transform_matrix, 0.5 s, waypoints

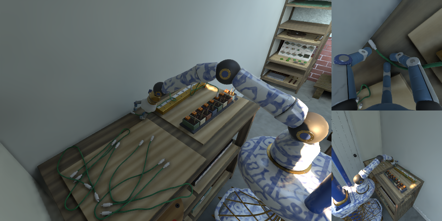R 778 191 860, 54 16 -83, -79 -25 -56, 36, tips 0 -47 147, 14 8 147, -13 8 147. Base. Camera 96 661 1537, 55 -55 -63, -72 -69 -3
matrix: 0.294 -0.791 0.537 0.778 -0.956 -0.247 0.159 0.191 0.007 -0.560 -0.829 0.860; gripper: 0.036; thumb: 0.000 -0.047 0.147; index: 0.014 0.008 0.147; middle: -0.013 0.008 0.147
base: 0.000 0.000 0.000

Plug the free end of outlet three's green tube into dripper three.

matrix: 0.294 -0.791 0.536 0.778 -0.956 -0.245 0.162 0.191 0.003 -0.560 -0.828 0.855; gripper: 0.038; index: 0.013 0.009 0.148; middle: -0.016 0.010 0.148
